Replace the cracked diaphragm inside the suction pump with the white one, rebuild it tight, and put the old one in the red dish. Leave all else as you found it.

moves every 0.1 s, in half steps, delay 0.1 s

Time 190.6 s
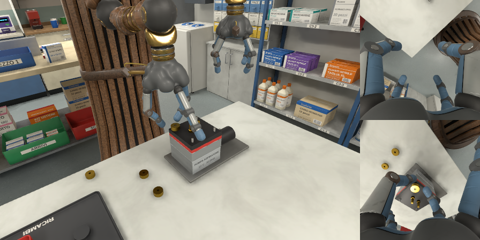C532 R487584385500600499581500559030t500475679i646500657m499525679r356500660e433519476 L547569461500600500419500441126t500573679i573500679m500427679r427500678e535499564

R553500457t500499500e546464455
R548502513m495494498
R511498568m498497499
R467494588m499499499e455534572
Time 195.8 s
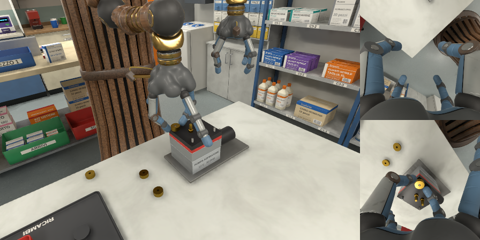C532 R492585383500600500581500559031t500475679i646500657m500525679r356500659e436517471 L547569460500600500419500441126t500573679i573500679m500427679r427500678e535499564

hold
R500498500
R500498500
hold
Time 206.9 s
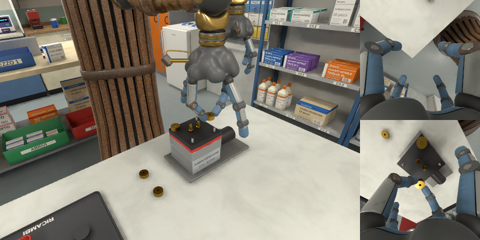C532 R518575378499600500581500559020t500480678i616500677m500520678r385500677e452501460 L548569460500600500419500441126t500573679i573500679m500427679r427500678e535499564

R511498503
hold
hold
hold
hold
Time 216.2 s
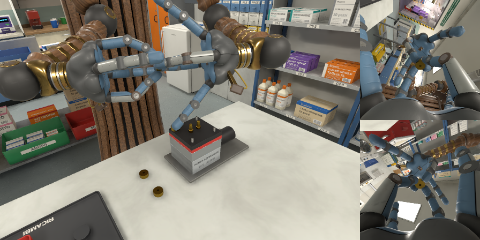C532 R483538371598500521492408539020t500480678i616500677m500520678r385500677e428523458 L487539372402500478520460410021t500521678i642500661m500480677r358500661e534530489

Li492500506r508500506
Li492500506r508500506
Li492500505r508500505
Li492500505m500510495r508500505
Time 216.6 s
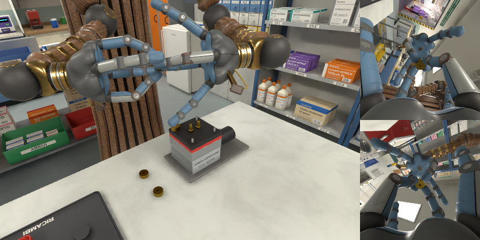C532 R483538371598500521492408539020t500480678i616500677m500520678r385500677e428523458 L487539372402500478520460411020t500521678i633500668m500481677r367500668e534530489

Li492500505r508500505
Li492500505r508500505
Li491500505r508500504
L498498504
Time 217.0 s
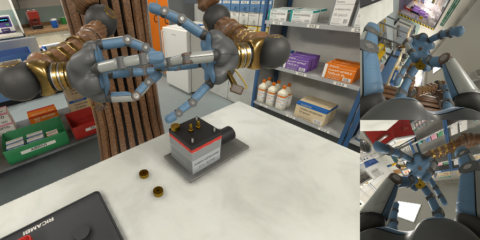C532 R483538371598500521492408539020t500480678i616500677m500520678r385500677e428523458 L487539372402500478520460411020t500520678i622500674m500481677r378500675e534530489

hold
Lt500491495i497500501r504500502
hold
hold
Rt500504498m500494497
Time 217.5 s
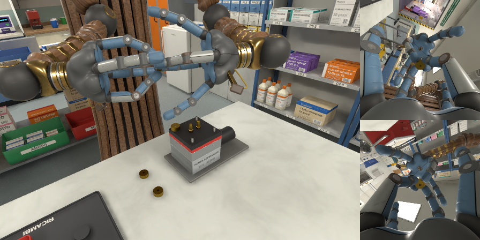C532 R483538371598500521492408539020t500480678i616500677m500520678r385500677e428523458 L487538372402500478520460411020t500520678i616500677m501481677r384500677e534530490

R496500501t500501500m500499500
Rt500499500m500501500
Rt500498500m500501500
Rt500498499m500502499
Rt500497500i502500499m500503500r498500499
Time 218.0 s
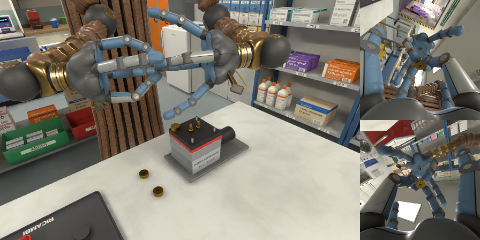C532 R483538371598500521492408539024t500479678i616500677m501522679r385500677e428523458 L488539372402500478520460411020t500520678i616500677m501480677r385500677e534530490

Rt500496500m500504500
Ri507500497r493500497
Rt500497500i517500490m500503500r486500492
Ri517500490r478500487
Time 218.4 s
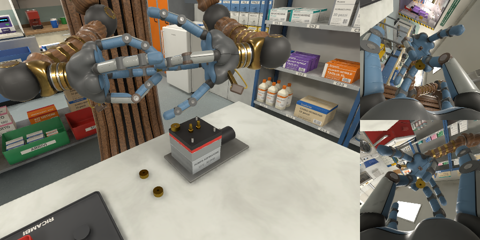C532 R483538371598500521492408539031t500475678i618500676m500525678r382500675e428523458 L488539373402500478520460410020t500520678i616500677m500480677r385500677e534530490

R492498500t500499501i516500489r481500488e490506495 L501498501
R479498498t500499501i514500489r489500493e471518495 L508500503
R462498494500500508500i511500492r492500494e446532498 L515500505
R448496494496500522500i507500494r494500495e422542498 L521502508
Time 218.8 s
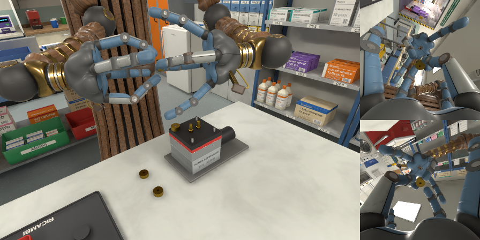C532 R481538370598500521492408539035t500473679i638500664m500527678r360500663e425525458 L489539373402500478520460410020t500520678i616500677m500480677r385500677e535530490

R440500490492500532500e404546493 L527506508498504491500
R435508489491500535500e396544484 L531510507497508479500
R444524489491500535500i501500499e399536482 L531514507496512469500
R464546490491500535500e410526482 L529516505494512464500
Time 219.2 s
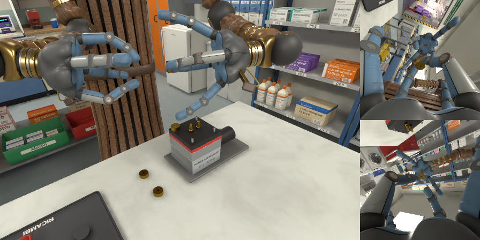C532 R469540368595523521512411544035t500472679i645500658m500527678r355500658e405534457 L495541374402507481514458411020t500520678i616500677m500480677r385500677e540527489

R483560494493500534500e430518486 L527520505494512464500
R494566497493502534500 L524524505494514464500
R503568497491502535500 L520524506494514464500
R507566499490500536500 L518526505494512464500
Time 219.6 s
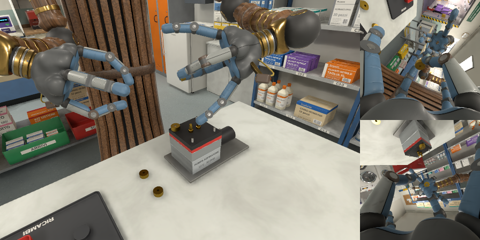C532 R464555366584552519538421549035t500472679i645500658m500527678r354500658e390539454 L502547375407535491491453412020t500520678i616500677m500480677r385500677e554517485

R504566499491500538500 L518528505494512464500
R504566499491500538500 L515528505494512464500
R504566499491502538500e524494500 L514526503494512464500
R506566500491502538500e525494501 L514526503494512464500
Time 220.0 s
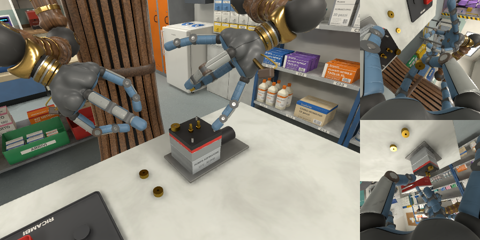C532 R465569365569571516555435553035t500472679i645500658m500527678r354500658e392538454 L506554376417555497473454416020t500520678i616500677m500480677r385500677e560512483

R508568503491500538500e525494501 L515528505494512464500
R507568505491500538500e527492500 L515528505493514466500
R507568505490500536500e528490501 L515528505494514464500
R507568505489500538500e533490500 L515528505494512464500
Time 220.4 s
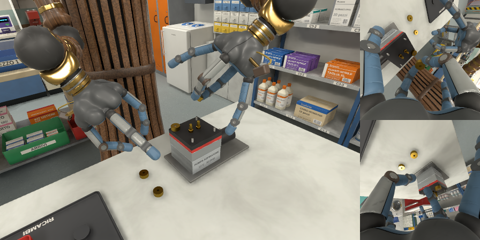C532 R466587365543590510572459556035t500472679i645500658m500527678r354500658e398536454 L511562377436577502451461422020t500520678i616500677m500480677r385500677e567504479

R507562505490500539500 L514528506494512464500e502496487
R507552505491500538500 L514528506494512464500e486514488
R506538503490500536500 L513528505494512464500e481520491
R504526504490502536500 L513528505494512464500e481520491
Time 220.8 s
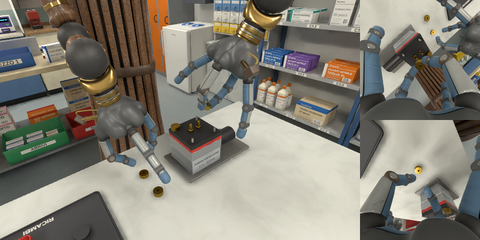C532 R467601365517599504579484559035t500472679i645500658m500527678r354500658e406534453 L516569378459591503435473429020t500520678i617500677m500480677r385500677e566506477

R503512503492502529500 L510524505494514464500e486512488
R500502503497500514500 L507520505494514464500e474524489
L504514504494512464500e445550496
R497498503500500500500 L496508504494512464500e422568501
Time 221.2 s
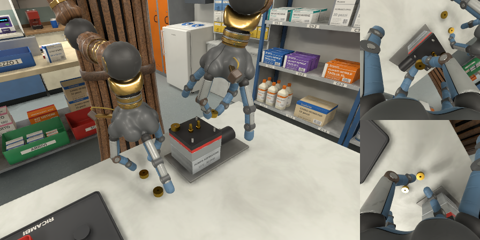C532 R467604365500600500581500559035t500472679i645500658m500527678r354500658e410532453 L520575378484599502423489437020t500520678i617500677m500480677r385500677e559512477

L493502504496510472500e432554500
Le465526497
hold
L500500503501500499500
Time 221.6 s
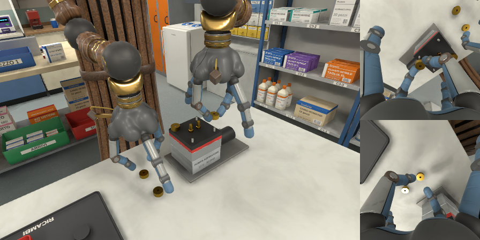C532 R467603365500600500581500559035t500472679i645500658m500527678r354500658e410532453 L520575378500600499419500441020t500520678i617500677m500480677r385500677e550519477

hold
hold
hold
hold
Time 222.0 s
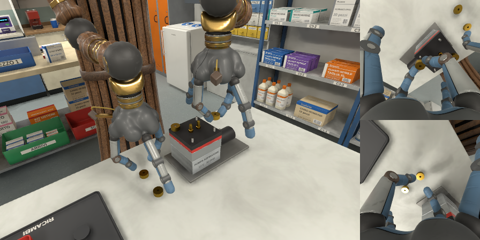C532 R468603365500600500581500559035t500472679i645500658m500527678r354500658e410532453 L520576378500600500419500441020t500520678i617500677m500480677r385500677e550519477

L496496501e490506498
Le487508498
hold
hold
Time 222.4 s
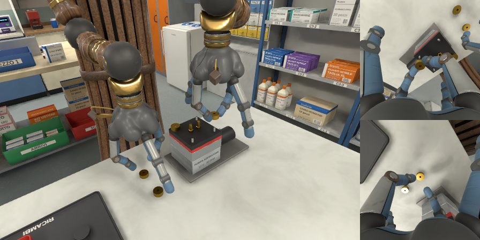C532 R468603365500600500581500559035t500472679i645500658m500527678r354500658e410532453 L520575378500600500419500441020t500520678i617500677m500480677r385500677e548521477

L499510501
L499524501
L499536501
L499542501
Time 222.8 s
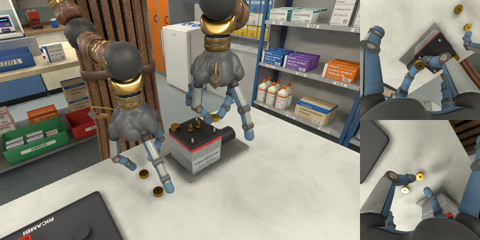C532 R468603365500600500581500559035t500472679i645500658m500527678r354500658e410532453 L520578378500600500419500441020t500520678i617500677m500480677r385500677e547521478

L499532501
L499518501e501500501
L497506503
hold
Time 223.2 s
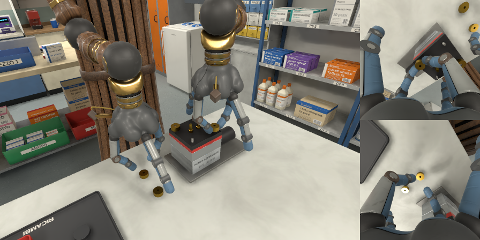C532 R468603365500600500581500559035t500472679i645500658m500527678r354500658e410532453 L520585378500600500419500441020t500520678i617500677m500480677r385500677e546522479

L499500501
hold
Rt500502500m500498501 Lt500494497i499500500m500508497
Rt500503499i500500501m500497499r501500501 L499498501t500498499m500503499
Rt500506497i497500503m500492496r505500504 Lt500501500i501500500m500499500
Rt500501500i501500500m500499500r499500500 L499496501t500501500i501500500
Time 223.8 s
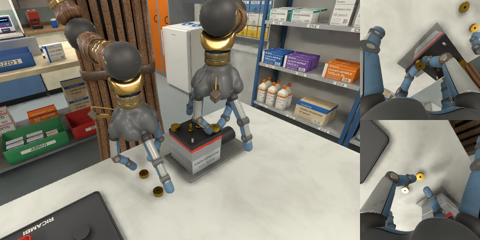C532 R468603365500600500581500559029t500476678i645500658m500524677r356500659e410532453 L520586378500600500419500441022t500521678i616500677m500480678r385500677e546522479

Ri501500499 Lt500502500m500498500
L497496503t500502500m500498500
L497492503t500506500i505500497m500494500r494500497
L496482501i516500491m500494500r483500491
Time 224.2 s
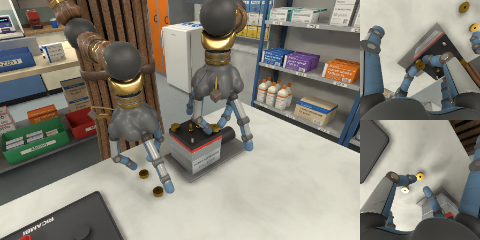C532 R468603365500600500581500559030t500475679i646500657m500525679r354500658e410532453 L520585378500600500419500441026t500523678i617500677m500477678r385500677e546522479

R500496503 L497468503t500505501i520500489m500494501r481500489
R510488505 L502454514i520500487r484500490
R524474508 L509448530i514500490r486500490e516492518
R531452510 L519462559t500501500i509500493r489500491e518492549
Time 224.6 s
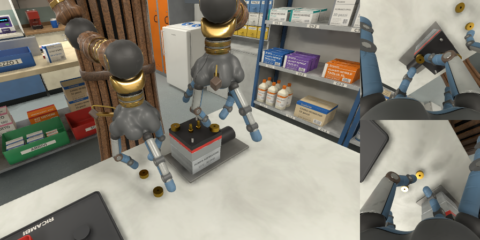C532 R469602365500600500581500559030t500475679i646500657m500525679r354500658e411532453 L521578380500600500419500441038t500529679i639500664m500471678r364500666e547522479

R532432511 L526482585r492500493e515494578
R532416511 L531490599i502500498e514492595
R538406511 L531492602i502500498e514486598
R550416513 L531492602e516478600
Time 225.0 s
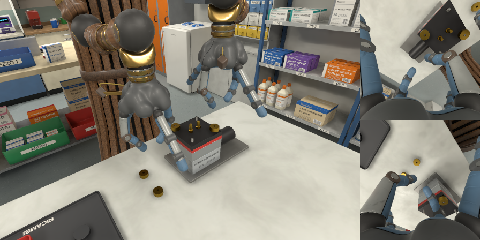C532 R477586368500600500581500559030t500475679i646500657m500525679r354500658e417529453 L527573398500600499419500441039t500530679i643500660m500471679r355500658e551520496

R567434517 L531492602e516470600
R585460522 L534492602e513464602
R597484525 L534494602e508460604
R601496527 L532494603e506454604
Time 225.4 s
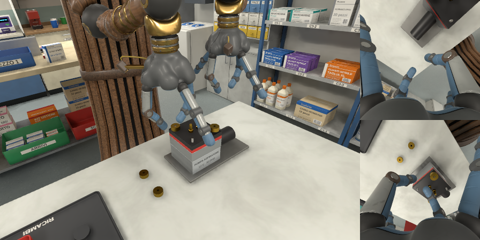C532 R494575372500600500581500559030t500475679i646500657m500525679r354500657e428522453 L534572420501600499419500441039t500530679i644500660m500471679r354500658e553514519

R598498527 L532492603e500450603
R585498525 L531490602e491446603
R567498520 L530492600e483444600
R546498515 L526492593e458466593
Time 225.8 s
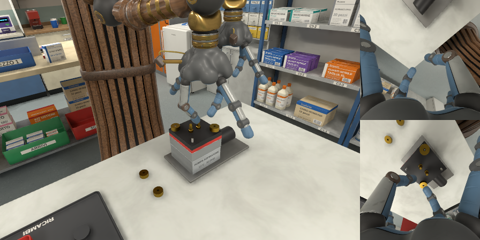C532 R516575377499600500581501559030t500475679i646500657m500525679r354500657e442511451 L543570444500600499419500441039t500530679i644500660m500471679r354500658e551499548

R528498510 L525492583e429494582
R513498505 L519494564e425508561
L514494547e453498540
L506496527
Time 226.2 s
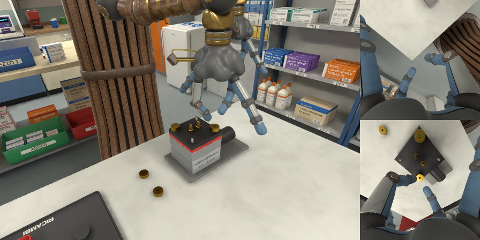C532 R520574378500600500581500559030t500475679i646500657m500525679r354500657e445509450 L547569458500600499419500441039t500530679i644500660m500471679r354500658e539499561

hold
hold
hold
hold
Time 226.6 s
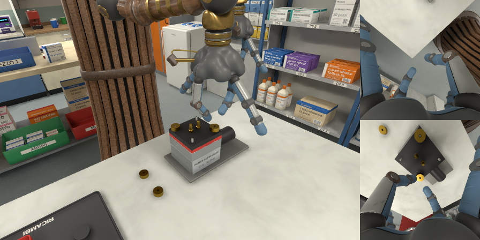C532 R520575378500600500581500559030t500475679i646500657m500525679r354500657e444509450 L548569460500600500419500441039t500530679i644500660m500471679r354500658e537498564

L497498503
hold
L500500503
hold
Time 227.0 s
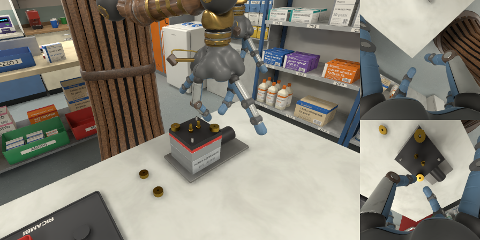C532 R520575378500600500581500559030t500475679i646500657m500525679r354500657e444509450 L548569460500600500419500441039t500530679i644500660m500471679r354500658e537498564

hold
hold
R497506503
R497516503
R499530501
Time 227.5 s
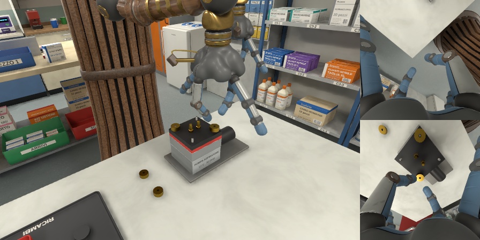C532 R520575378500600500581500559030t500475679i646500657m500525679r354500657e444509450 L548569460500600500419500441039t500530679i644500660m500471679r354500658e537498564

R499536501
R496532501
R493520504
R474508513
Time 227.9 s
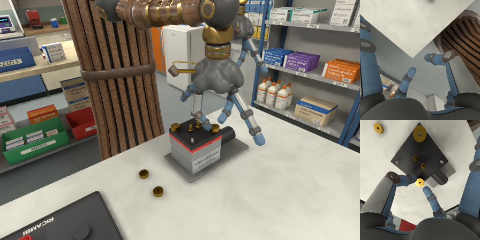C532 R520582378500600500581500559030t500475679i646500657m500525679r354500657e443510449 L548569460500600500419500441039t500530679i644500660m500471679r354500658e537498564

R460500515
R485500475
R528498439
R553498460e553438448
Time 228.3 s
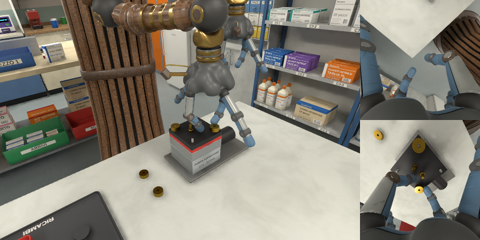C532 R516584378500600500581500559032t500475679i646500657m505527679r354500657e440513450 L548569461500600500419500441039t500530679i644500660m500471679r354500658e537498564

R552500509m490492497
R516498564
R470494585m499499500 L496496504
R440498550
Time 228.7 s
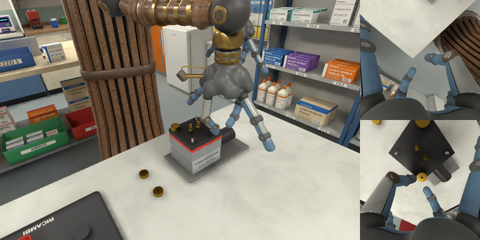C532 R524584379500600500581500558038t500467682i646500657m499525678r354500657e443511452 L548570459500600500419500441039t500530679i644500660m500471679r354500658e537498563

R444498492t500509496
R481500436t500503499
R529500416t500501500e550438427
R556498457t500499500e553436448
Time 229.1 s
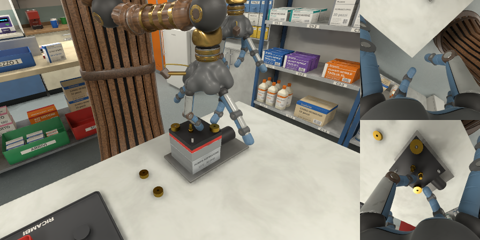C532 R517584377500600500581500559034t500476678i646500657m507530680r354500657e444509446 L547569461500600500419500441039t500530679i644500660m500471679r354500658e537498564

R550500513t500499500m495492497
R511498568m498497498
R467494588m499499499
R437498550m499500500
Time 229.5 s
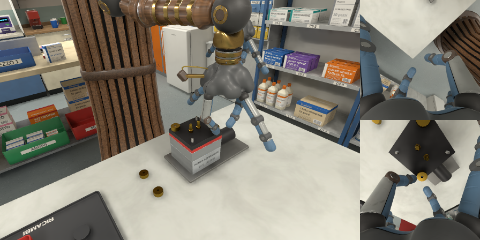C532 R525584377500600500581500559034t500472680i646500657m501525679r354500657e446507447 L549570459500600500419500441039t500530679i644500660m500471679r354500658e537498563

R444502492t500510497
R481502436t500503499e517476457
R528502418e550438430
R554498458t500499500e549440447
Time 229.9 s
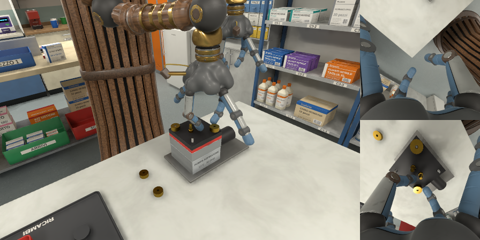C532 R517584377500600500581499559034t500476678i646500657m508529680r354500657e444508446 L547569461500600500419500441039t500530679i644500660m500471679r354500658e537498564

R549500512m491493498
R511498568m498497499
R467494588
R438498551
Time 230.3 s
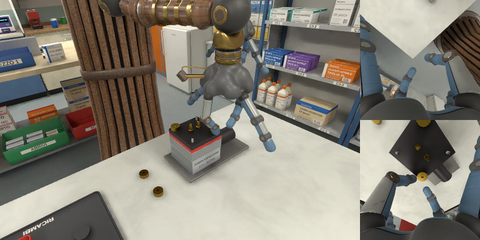C532 R525584377500600500581500559034t500472680i646500657m499525679r354500657e446507447 L549570459500600500419500441039t500530679i644500660m500471679r354500658e537498564

R445502493t500509497
R481502436t500503499e519476458
R528502418t500501500
R554498458t500499501
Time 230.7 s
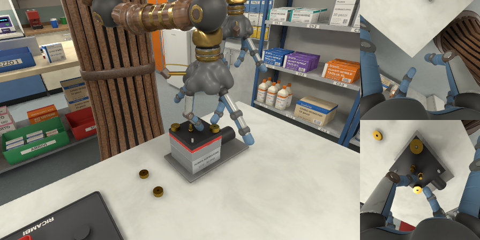C532 R516584379500600500581500559031t500476678i646500657m503526679r354500657e441512451 L547569461500600500419500441039t500530679i644500660m500471679r354500658e537498564

R549500512m492493498
R511498568
R467494588m500499500
R438498551t500503498e458550552
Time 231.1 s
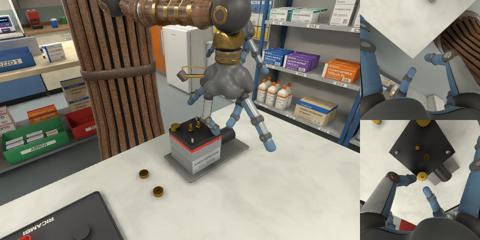C532 R525584377500600500581500559034t500472680i646500657m500525679r354500657e446507447 L549570459500600500419500441039t500530679i644500660m500471679r354500658e537498564

R445502493t500509496e477522508
R481502436e516478455
R526502416t500501500e546442425
R553498457
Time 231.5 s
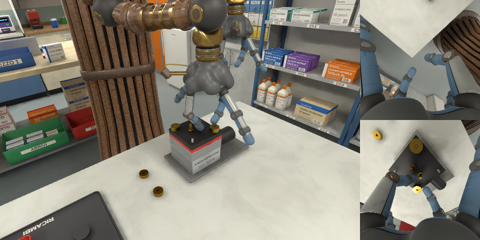C532 R517584377500600500581500559034t500475678i646500657m508529680r354500657e444508446 L548569461500600500419500441039t500530679i644500660m500471679r354500658e537498564

R549502512t500499501m494493498
R511498568m498498499
R468494589
R438498551
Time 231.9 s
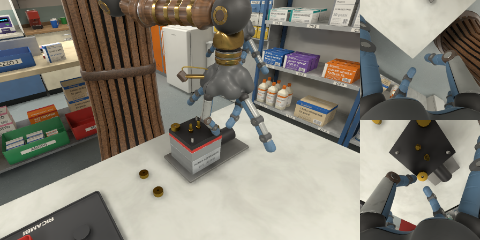C532 R524584379500600500581500559038t500467682i646500657m500525679r354500657e443511452 L548569459500600500419500441039t500530679i644500660m500471679r354500658e537498564

R444500495t500509496e476522509
R481502436e519476458
R529502416t500501500
R553500457
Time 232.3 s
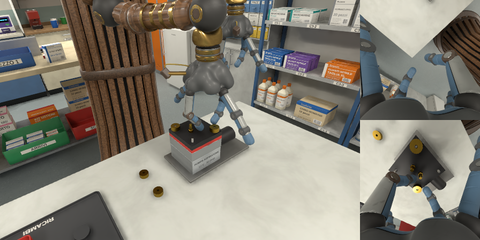C532 R516584379501600500581500559031t500475678i646500657m502526679r354500657e441512451 L547569461500600500419500441039t500530679i644500660m500471679r354500658e537498564

R548502513m492494498
R511498568
R467494588m500499500
R437498553e458550552
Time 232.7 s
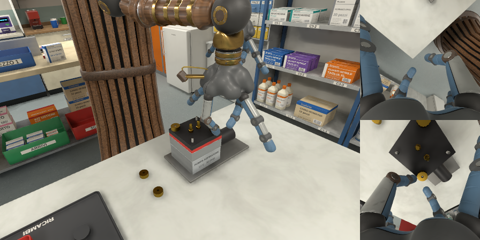C532 R524584379500600500581500559038t500468682i646500657m500525679r354500657e443511452 L548569459500600500419500441039t500530679i644500660m500471679r354500658e537498564

R444502495t500509496e477522510
R483500437t500502499
R526502416
R553500457t500499500
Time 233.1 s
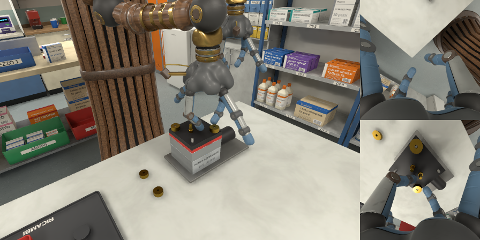C532 R516584379500600500581500559030t500476679i646500657m502526679r354500657e441512451 L547569461500600500419500441039t500530679i644500660m500471679r354500658e537498564

R549502512m495494498
R511498568m498497499
R468494589m499499499e467552579
R438498551
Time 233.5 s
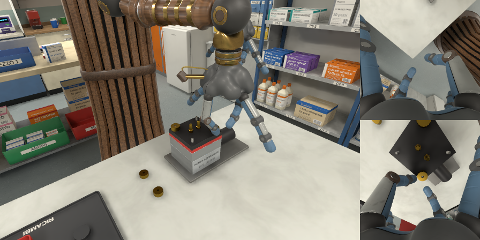C532 R525584377500600500581500559033t500473679i646500657m501525679r354500657e446507447 L549569459500600500419500441039t500530679i644500660m500471679r354500658e537498564

R444502495t500508497
R481502436t500502499
R526502416
R549500455
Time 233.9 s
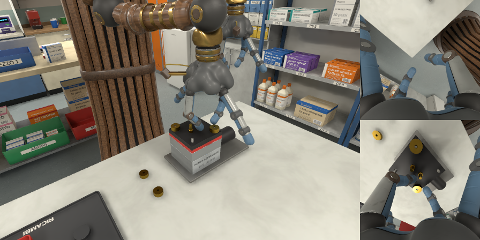C532 R517584377500600500581500559033t500475678i646500657m507528679r354500657e444509446 L548569461500600500419500441039t500530679i644500660m500471679r354500658e537498564

R541502506m495495499
R511498542t500500501m498498500
R481494547e487524545
R471496527m499500500
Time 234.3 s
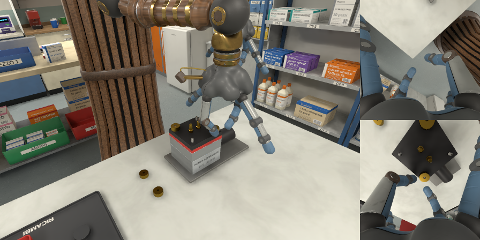C532 R523584377500600500581500559030t500475679i646500657m501525679r354500657e445508449 L548569460500600500419500441039t500530679i644500660m500471679r354500658e537498564

R480498505
R489502494t500501499
hold
hold
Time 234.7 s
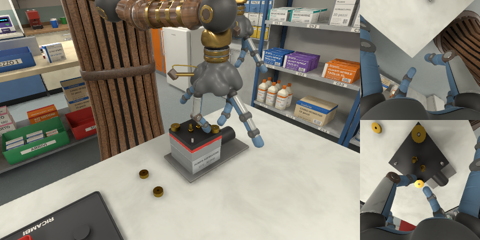C532 R520584378500600500581500559030t500475679i646500657m500525679r354500657e444509450 L548569460500600500419500441039t500530679i644500660m500471679r354500658e537498563

hold
hold
hold
R497498503
